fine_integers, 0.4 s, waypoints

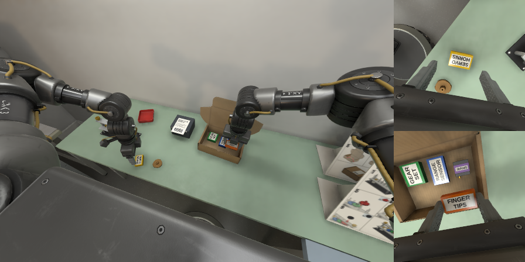R 520 -37 114, 13 -1 -99, -9 -100 0, 63. L 333 411 89, -6 12 -99, 89 46 0, 84. Base. Camera 123 23 665, 60 19 -78, 30 -95 0
52038,-3748,11351,31265,-1449,2021,6265,33254,41108,8925,-15705,-25874,-1043,8427,0,0,0

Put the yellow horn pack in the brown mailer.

51962,-3745,9538,31263,-1450,2022,5267,33311,41361,6697,-15713,-25872,-1042,7827,0,0,-5
